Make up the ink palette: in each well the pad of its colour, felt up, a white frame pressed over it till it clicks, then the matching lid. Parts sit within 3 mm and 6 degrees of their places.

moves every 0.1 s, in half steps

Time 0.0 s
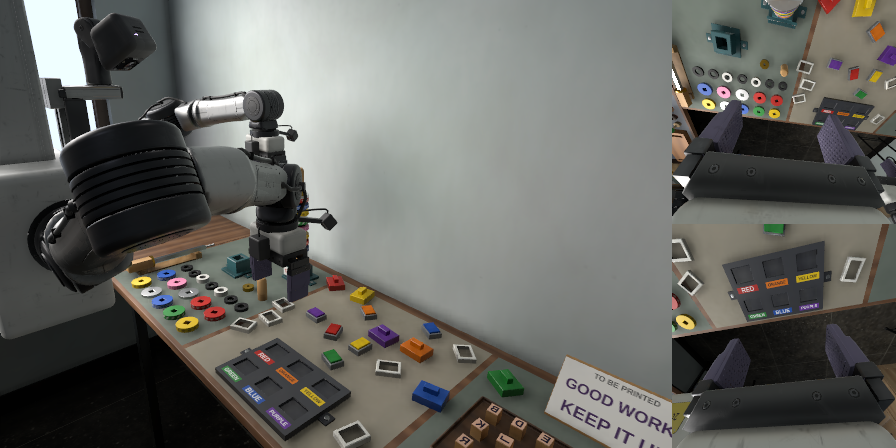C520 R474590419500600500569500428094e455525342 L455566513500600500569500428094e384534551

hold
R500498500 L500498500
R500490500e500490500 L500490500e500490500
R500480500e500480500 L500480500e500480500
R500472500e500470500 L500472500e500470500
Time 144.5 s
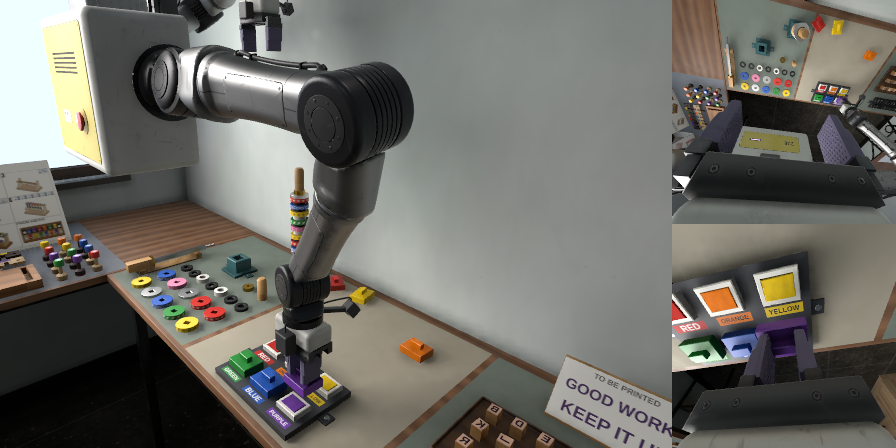C520 R485628409500600500568500427027e503511373 L451489534500600500569500428094e399459594

R467514461
R491512487
R500510500
hold
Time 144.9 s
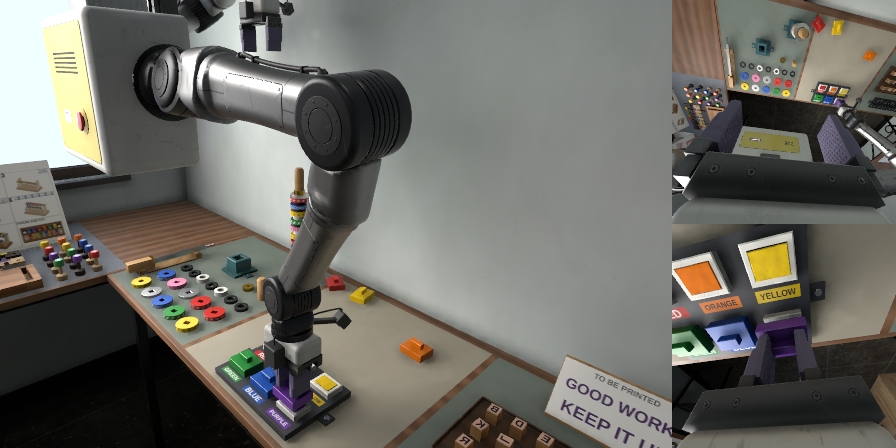C520 R481631404499600500569500428027e503512372 L451489534500600500569500428094e399459594

R502502501
hold
hold
hold
R502510501
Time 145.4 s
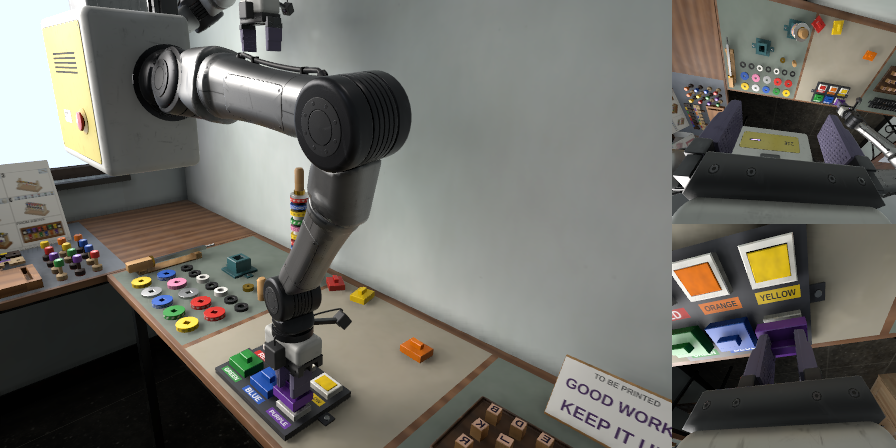C520 R481631404500600500569500428027e503512372 L451489534500600500569500428094e399459594

R502518501501498498500
R500524500
R498526499
R500520500
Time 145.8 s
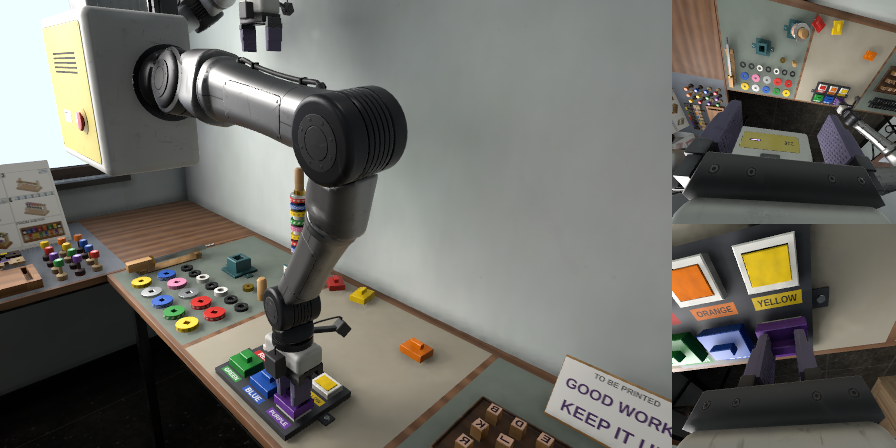C520 R482636404500600500570500428027e502517372 L451489534500600500569500428094e399459594

R502512501500500500511
R502506501
hold
R500502500
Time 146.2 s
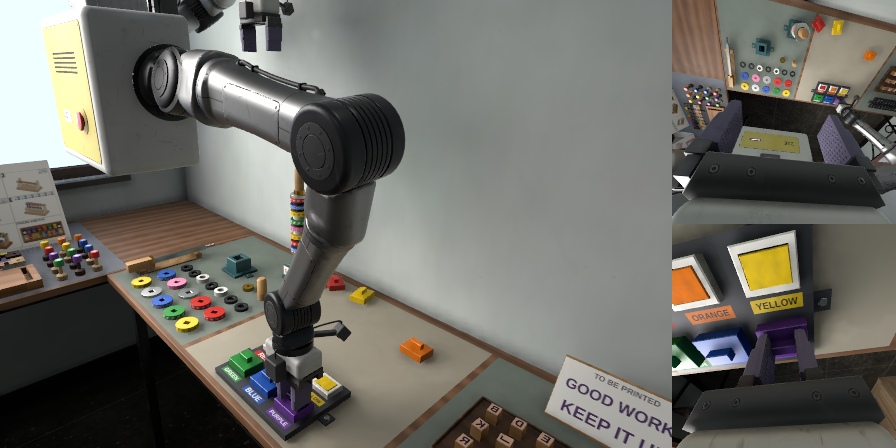C520 R482637404500600500570500428032e501519372 L451489534500600500569500428094e399459594

R500502500
hold
hold
hold
R500482500
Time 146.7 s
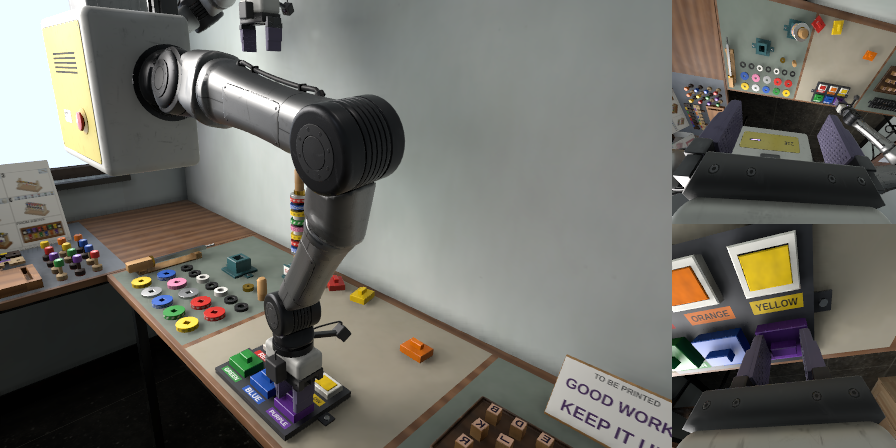C520 R482637404500600500570500428038e501519372 L451489534500600500569500428094e399459594

R500466504500500500494
R505468527500494500500
R510480555500486500500
R513490583500482500500
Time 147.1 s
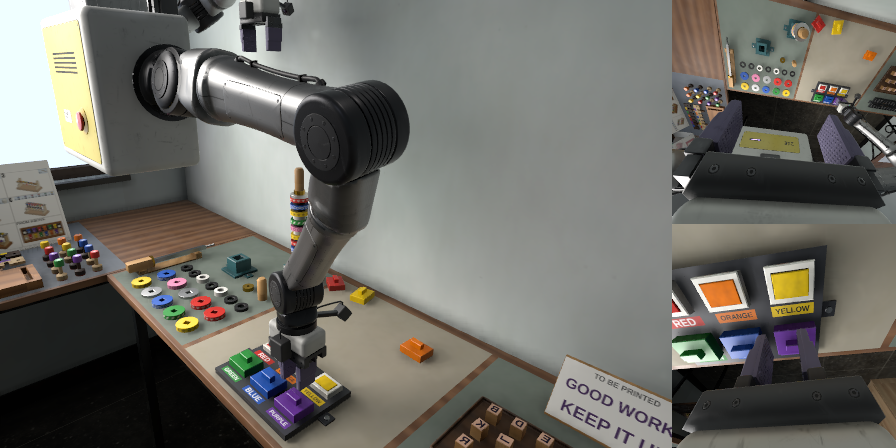C520 R483631412500600500574500433032e502515372 L451489534500600500569500428094e399459594

R515494599500478500500
R518496607500476500500
R517498609500474500500e506568525
R515498608500474500500
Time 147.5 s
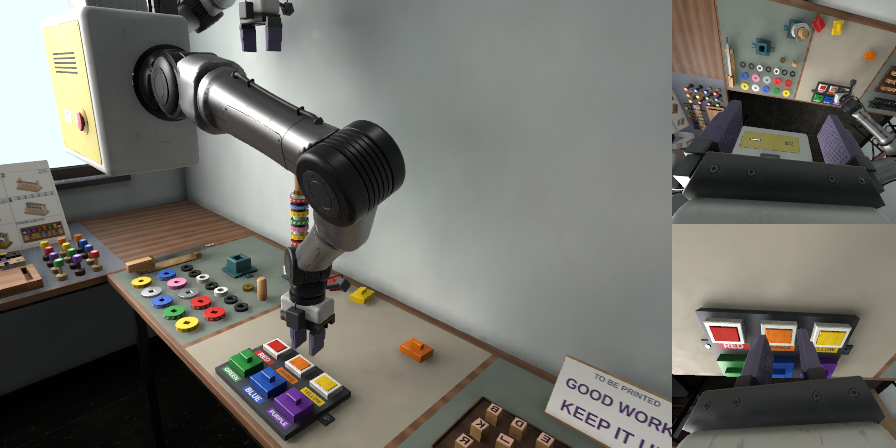C520 R486630433500600500584500446032e503528376 L451489534500600500569500428094e399459594

R518498607500476500500
R518500605500476500500
R518500607500476500500
R517498609500476500500
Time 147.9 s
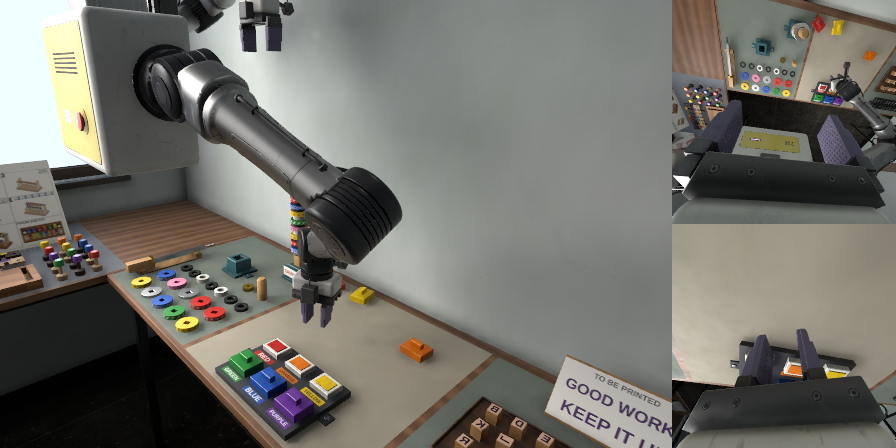C520 R490630459500600500594500465032e504545386 L451489534500600500569500428094e399459594

R518500607500476500500
R517500604500476500500
R516500606500476500500
R518502607500476500500
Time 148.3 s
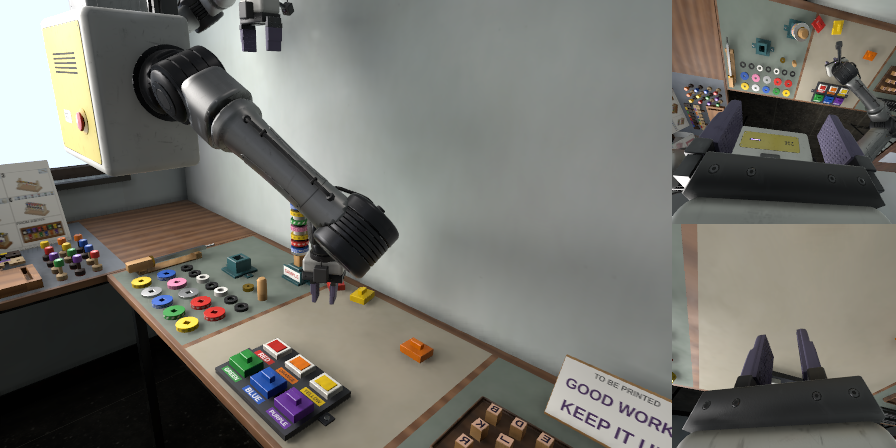C520 R493630483500600500599500483032e507559404 L451489534500600500569500428094e399459594

R518502607501476498500
R516502606501476498500
R516502606502476501500
R518502607502476501500
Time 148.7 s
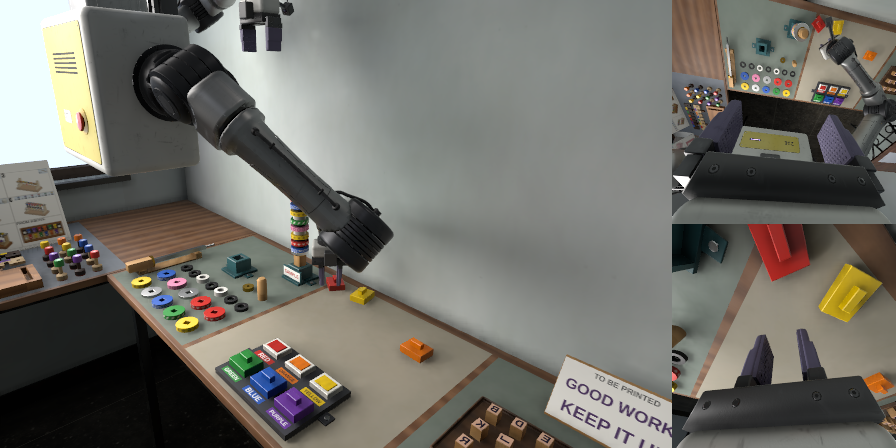C520 R496631504500600500600500500032e508567425 L451489534500600500569500428094e399459594

R517504604500476500500
R514510594500478500500
R514512581501480498500
R509512548
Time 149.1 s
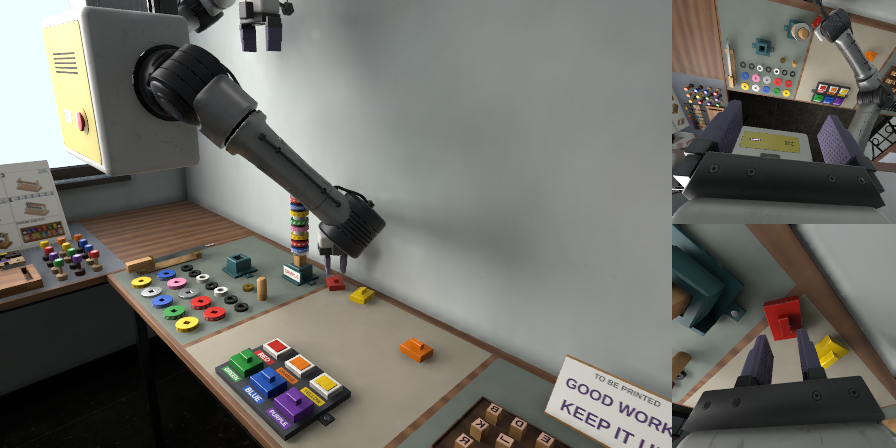C520 R499633525500600500599500517032e507569445 L451489534500600500569500428094e399459594

R502512514
R499510497500500500500
R499506497
hold
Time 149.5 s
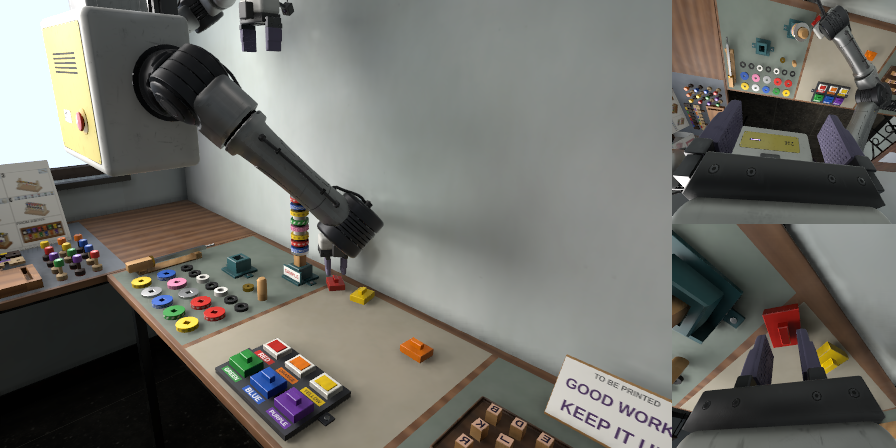C520 R500635527500600500598500518032e506570447 L451489534500600500569500428094e399459594

hold
hold
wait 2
R501518498e501500503
R501534498500500500476
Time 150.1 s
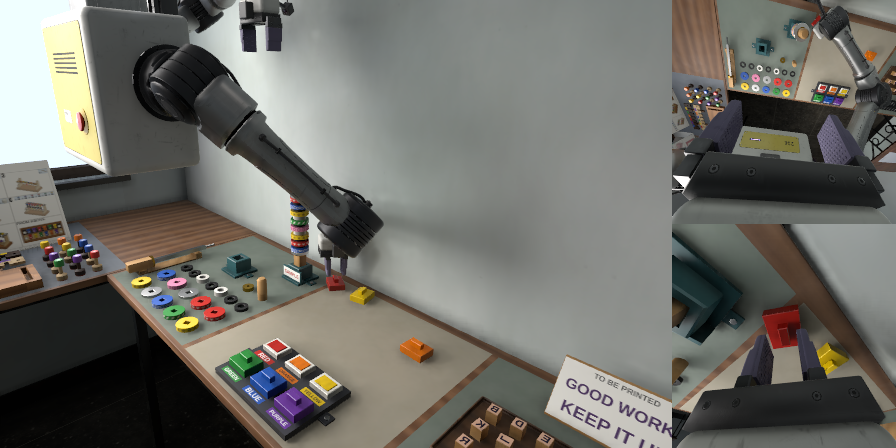C520 R500636526500600500598500518032e506570448 L451489534500600500569500428094e399459594

R500530500
R500516500
R502506501
hold
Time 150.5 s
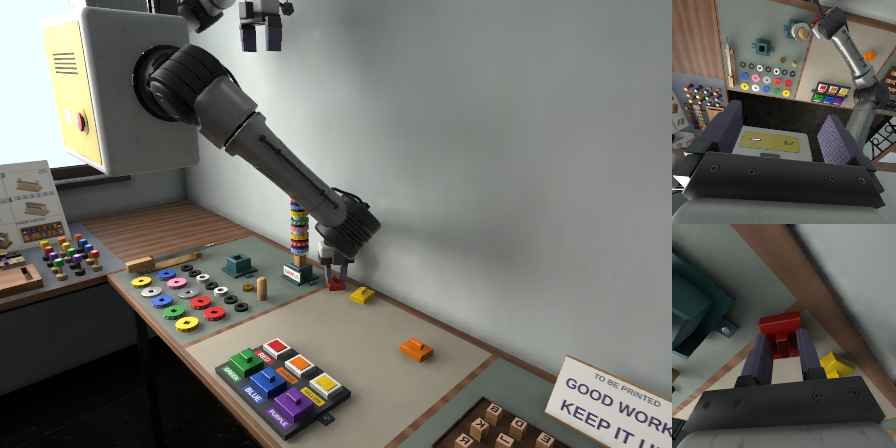C520 R500640526500600500598500518032e505571448 L451489534500600500569500428094e399459594

hold
hold
hold
hold
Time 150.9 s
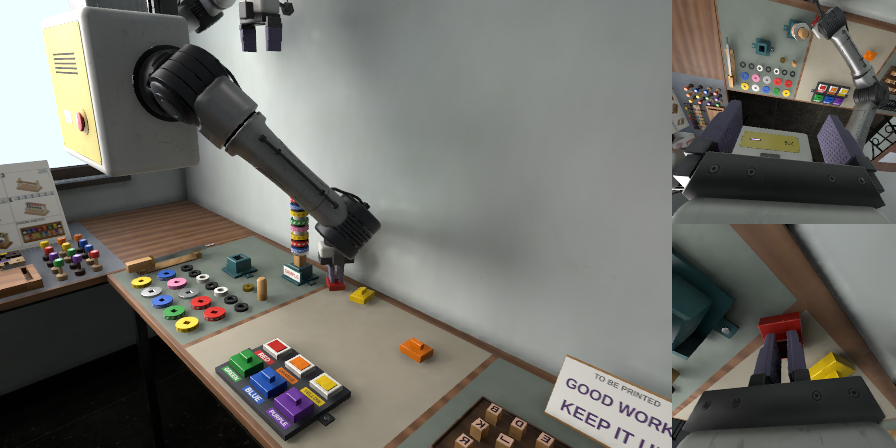C520 R500640527500600500598500518011e505571448 L451489534500600500569500428094e399459594

hold
hold
R493476481500494500500
R484454462500488500500
R475456434500484500500
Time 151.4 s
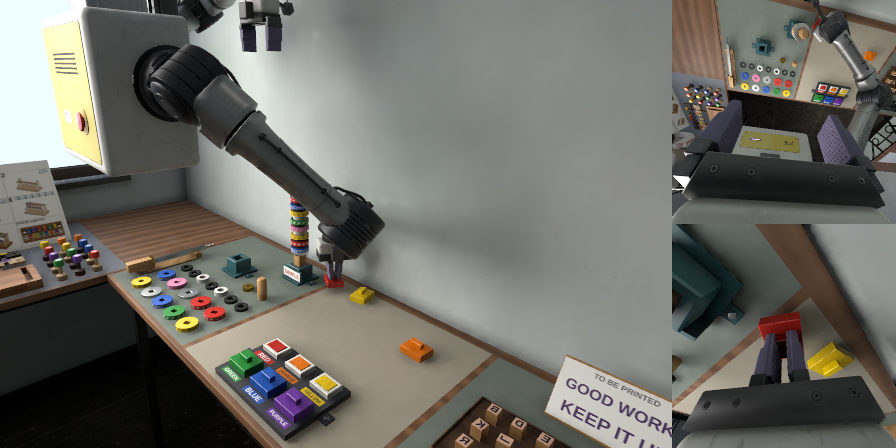C520 R498635523500600500597500522011e507569444 L451489534500600500569500428094e399459594

R465468412500482500500
R458476400500480500500
R458482398499480502500
R460486399499480502500
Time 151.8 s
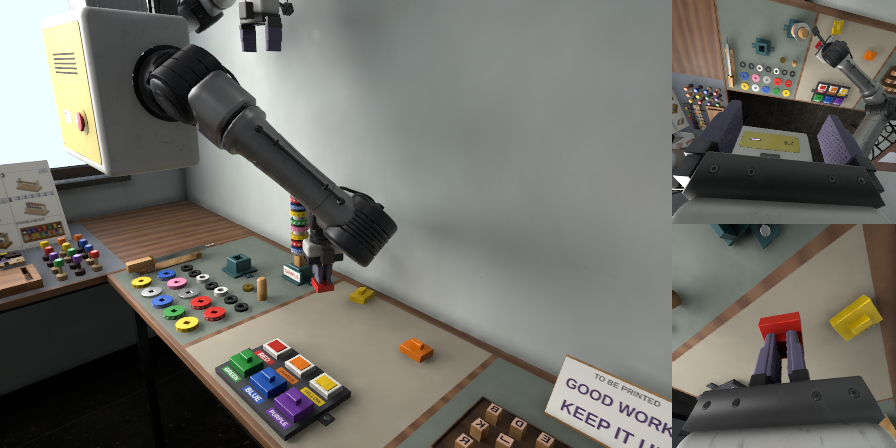C520 R491630505501600501594499535011e510564425 L451489534500600500569500428094e399459594

R460490399500480500500
R458494398500480500500
R458496398499480502500
R458496400499478502500
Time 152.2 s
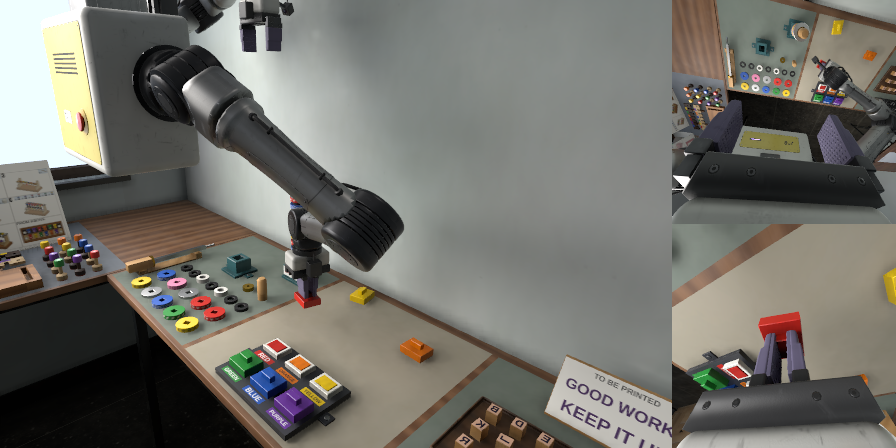C520 R481627479500600501586500550011e509557406 L451489534500600500569500428094e399459594

R458498398498478499500
R458500398498480499500
R459502400500482500500
R463508407500482500500
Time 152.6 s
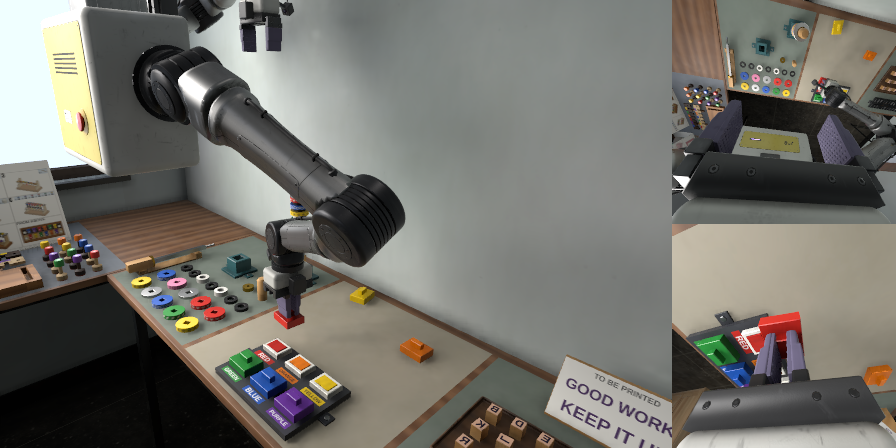C520 R474627459500600500579500562011e506547390 L451489534500600500569500428094e399459594

R470512421499484502500
R481514454499490502500
R493512486
R499510502
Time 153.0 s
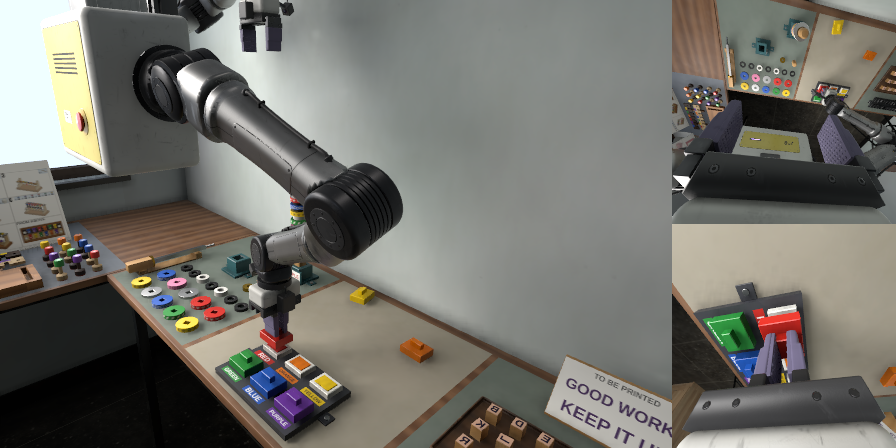C520 R468630445500600500572500569011e504543384 L451489533500600500569500428094e399459594

R501506503
hold
hold
hold
hold
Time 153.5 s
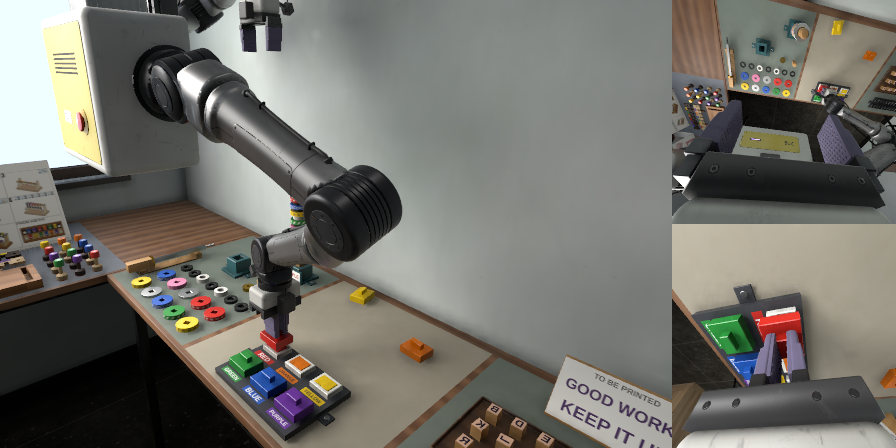C520 R468631446500600500572500569011e504543385 L451489534500600500569500428094e399459594

R501510498
R501518498
R500524500e502510510
R500526500
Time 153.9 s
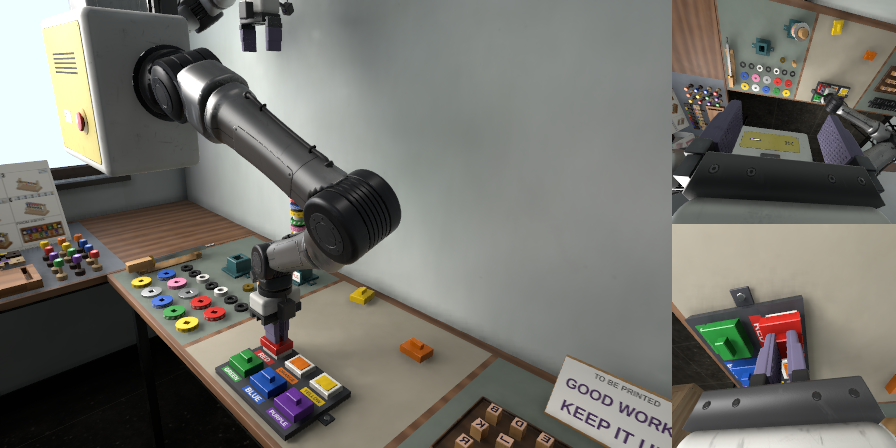C520 R468635445500600500572500569011e504545386 L451489534500600500569500428094e399459594

R502520501
R498514499500500500511
hold
R500502500
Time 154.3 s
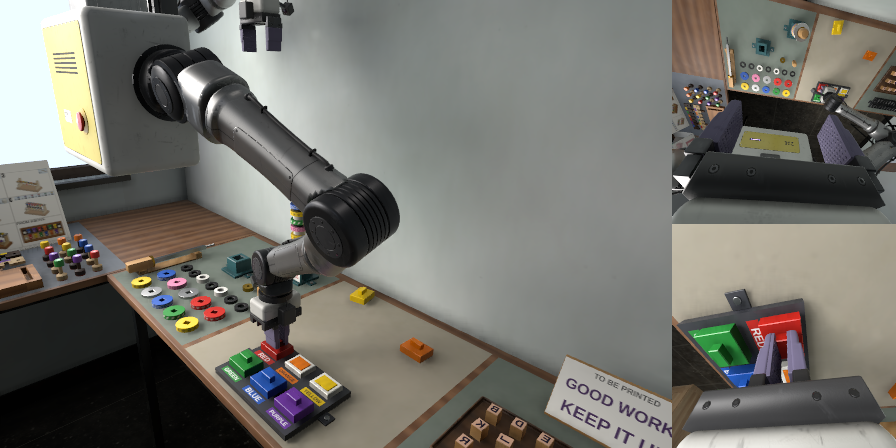C520 R469637445500600500572500569016e504546387 L451489534500600500569500428094e399459594

hold
hold
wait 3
R500482500
R504466500500500500510
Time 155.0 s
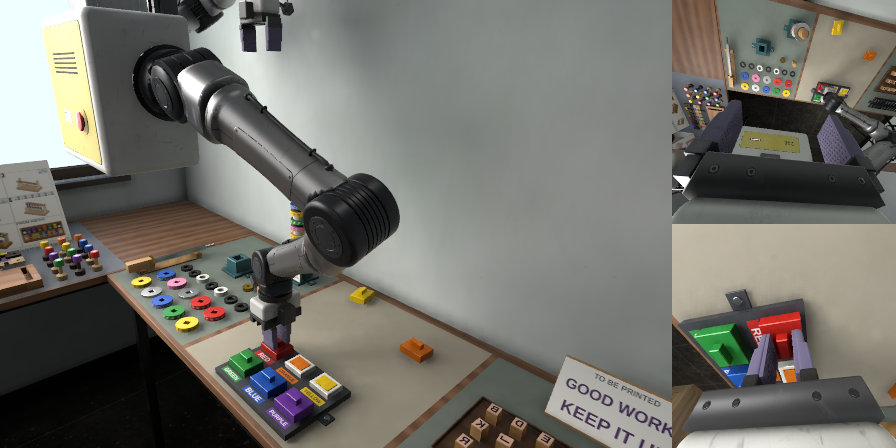C520 R468636446500600500572500569022e504546386 L451489534500600500569500428094e399459594

R529468500
R556478501
R583486505
R600494506500502500500
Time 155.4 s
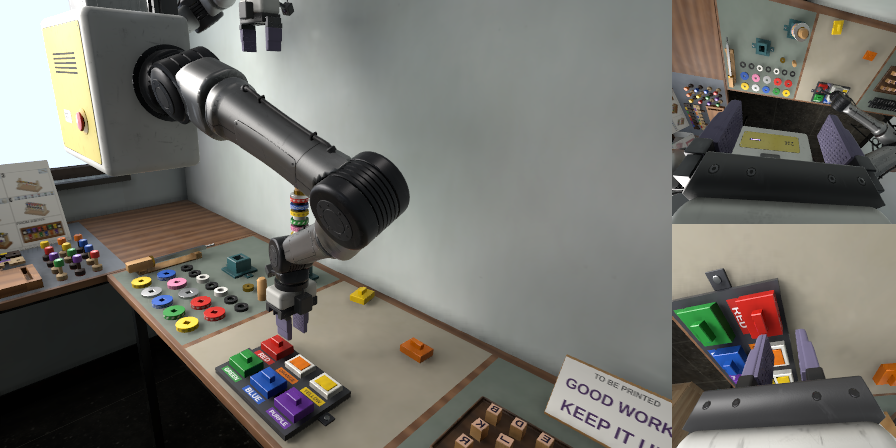C520 R480631446500600500572500569032e507538385 L451489534500600500569500428094e399459594

R608496505
R608496505500502500500
R608498505
R608500505500502500500
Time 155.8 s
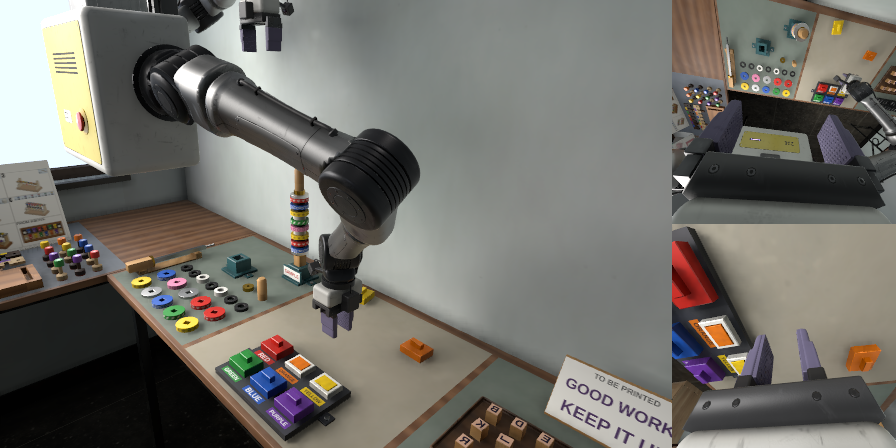C520 R503630448500600500573500568032e509532385 L451489534500600500569500428094e399459594

R608500505
R608502505501502498500
R608502505501502498500
R606504504500502500500
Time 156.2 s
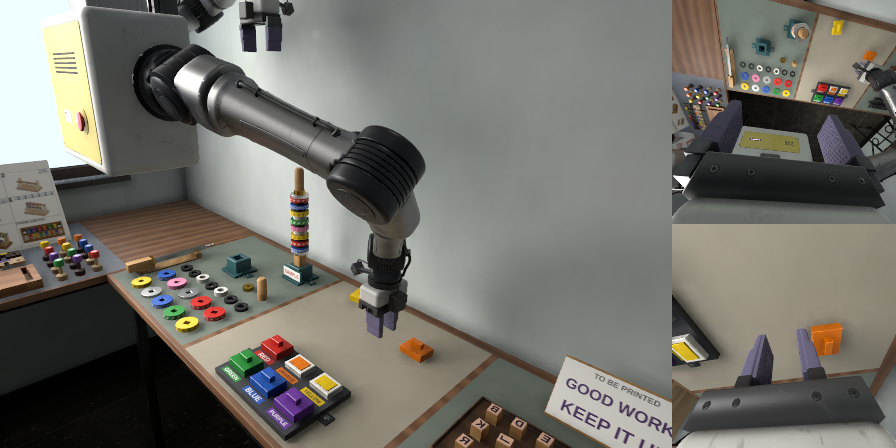C520 R527630449500600500574500567032e512532388 L451489534500600500569500428094e399459594

R597510504
R582514504
R547516504
R515514500499502497500
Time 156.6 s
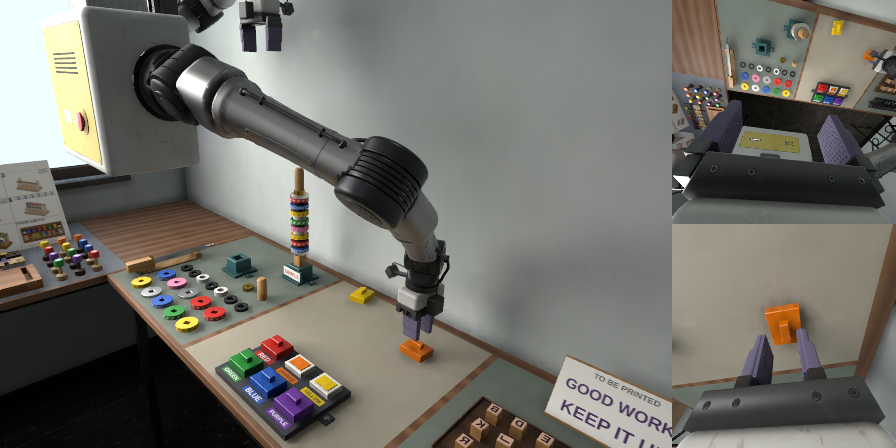C520 R545633450499600501575500566032e514536394 L451489534500600500569500428094e399459594

R501510498
R498506499500500500500
hold
hold
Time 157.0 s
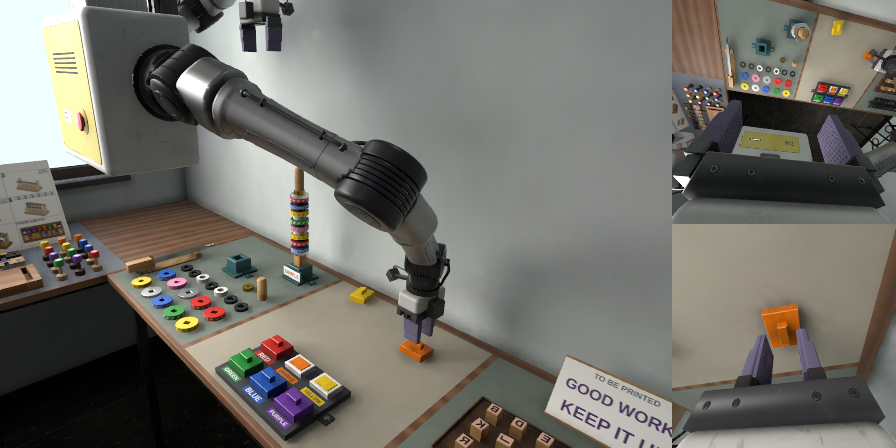C520 R545634450500600500575500566032e514537394 L451489534500600500569500428094e399459594

R498500499
hold
R500502500
R500518500
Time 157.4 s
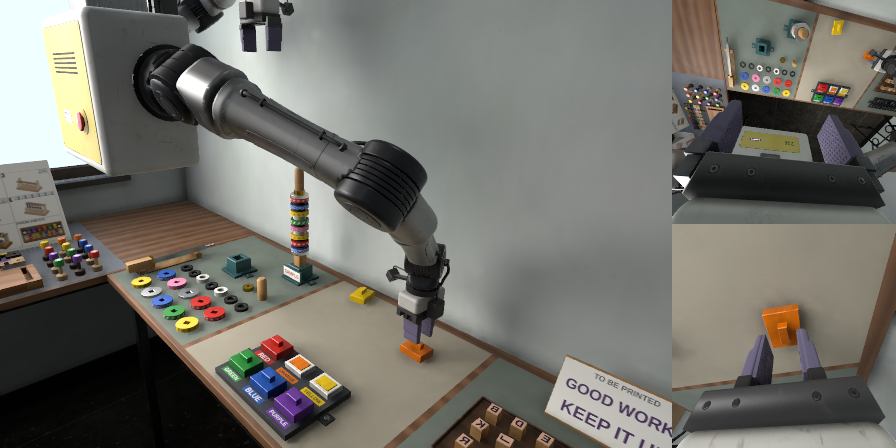C520 R545635450500600500575500566032e514537394 L451489534500600500569500428094e399459594

R500534500500500500476
R499530502
R500516500
hold
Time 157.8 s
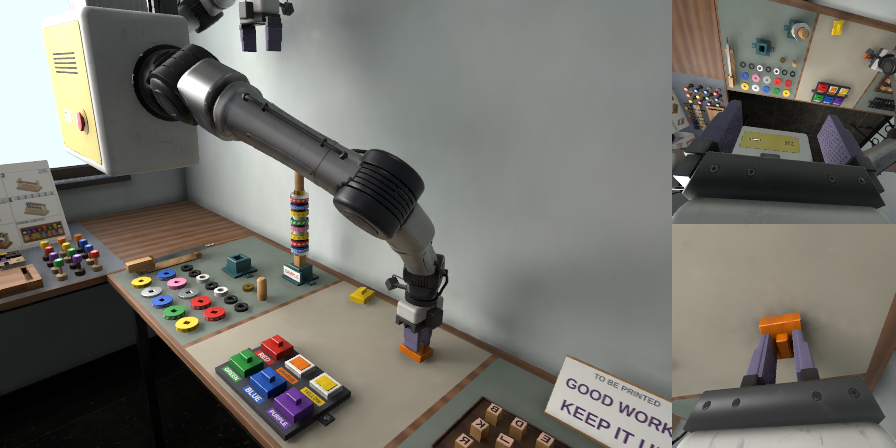C520 R545640450500600500575500566019e514540397 L451489534500600500569500428094e399459594

R501502498
hold
hold
R488478497
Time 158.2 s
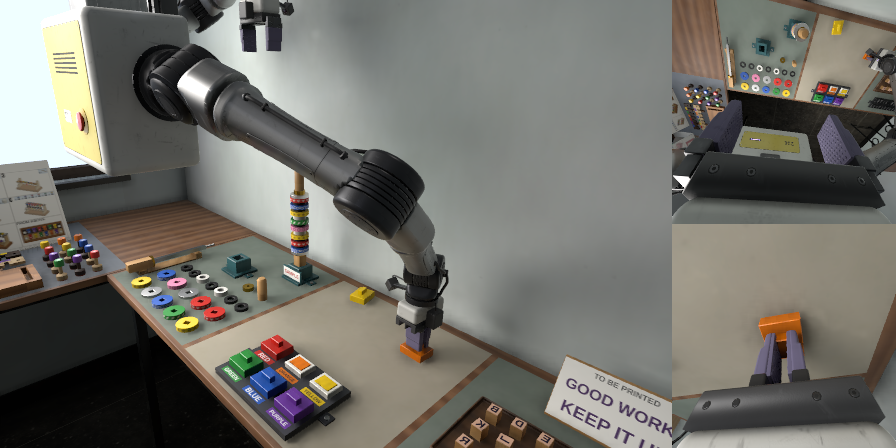C520 R545640450500600500575500566011e514540397 L451489534500600500569500428094e399459594

R470456493500500500497
R446454484
R423462476500498500500
R410472475
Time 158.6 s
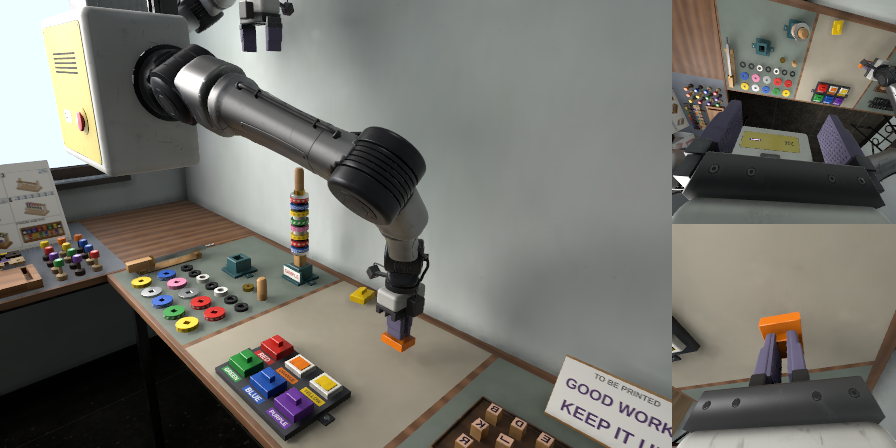C520 R533631447501600500575499566011e512532388 L451489534500600500569500428094e399459594

R408480476
R406486475499498502500
R405490472
R405494472500498500500
